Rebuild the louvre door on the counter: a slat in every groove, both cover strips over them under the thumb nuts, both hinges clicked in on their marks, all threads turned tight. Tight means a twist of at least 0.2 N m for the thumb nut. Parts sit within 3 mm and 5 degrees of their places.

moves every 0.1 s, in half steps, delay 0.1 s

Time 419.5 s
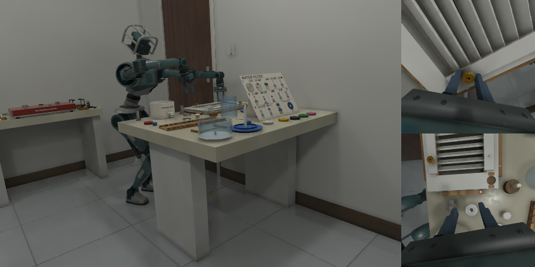C513 R476537751518596522576501436048e406488694 L537566848500600499400500504033e476507894

L500500500500532500467
L499500501500566500500
L499500501500592500500
L500500500501604499500
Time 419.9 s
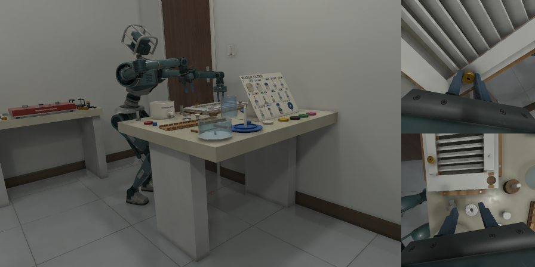C513 R476537751518596522576501436048e406488694 L536566848500600499404500526025e476507894

L500500500501612499500e501492501
L500500500501614501500
L500500500501612501500
L500500500501612501500
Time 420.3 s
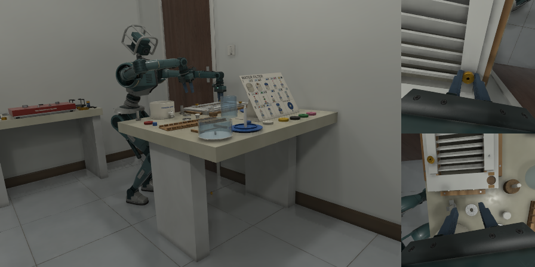C513 R476537751518596522576501436048e406488694 L536566848501600499450501586024e477506894

L500500500501614501500
L500500500501614501500e500496497
L500500500501614501500
L500500500501614501500
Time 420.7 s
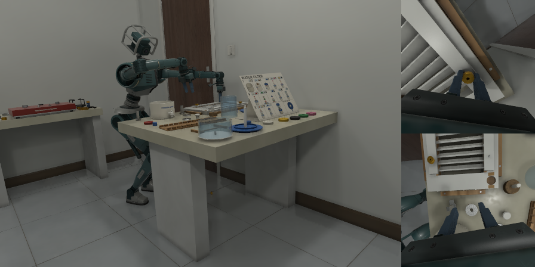C513 R476537751518596522576501436048e406488694 L536566848500600499528501596024e476507894

L500500500501614499500
L500500500501612499500e500494503
L500500500500612500500
L500500500501614501500
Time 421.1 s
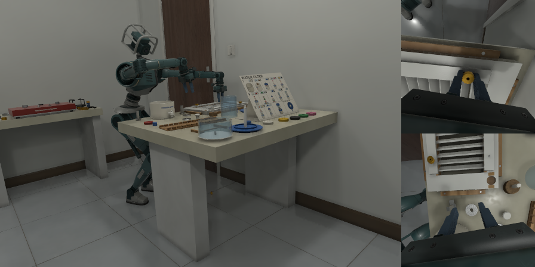C513 R476537751518596522576501436048e406488694 L536566848501600499589500546024e476506894

L500500500501614501500
L500500500500612500500e501496499
L500500500500614500500
L500500500500614500500
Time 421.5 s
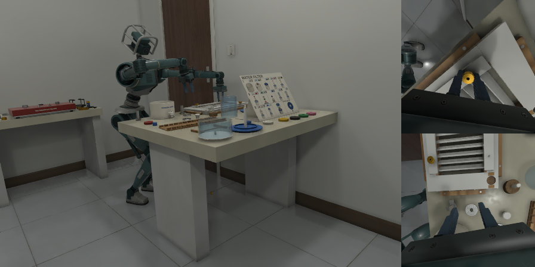C513 R476537751518596522576501436048e406488694 L536566848500600499594499467024e476506894

L500500500501614501500
L500500500501614501500e500492500
L500500500500612500500
L500500500500610500500
